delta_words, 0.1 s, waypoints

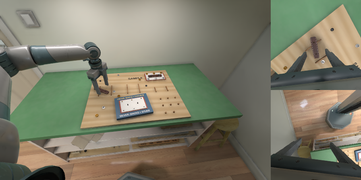R 543 224 99, 0 100 0, -98 0 22, 128. L -220 495 525, 0 100 0, 37 0 93, 84. Base. Head 12 44. Camera 543, 0 70 71, 100 0 0

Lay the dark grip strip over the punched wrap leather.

R right 1 tipaway 0 L left 14 down 6 away 4 tipaway 0 close 46 B500500500 E499500
